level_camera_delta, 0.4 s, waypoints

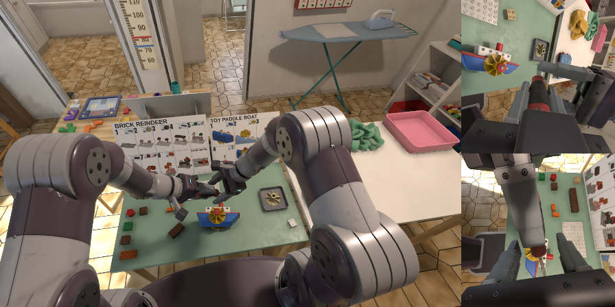R -52 637 364, -60 80 -5, -28 -15 95, 60. L -75 622 352, 66 69 29, 70 -71 9, 30. Base. Camera 905, 0 77 64, 100 0 0

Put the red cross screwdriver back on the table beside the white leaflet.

R499503499500500500460 L500499499500500501491 B500500500
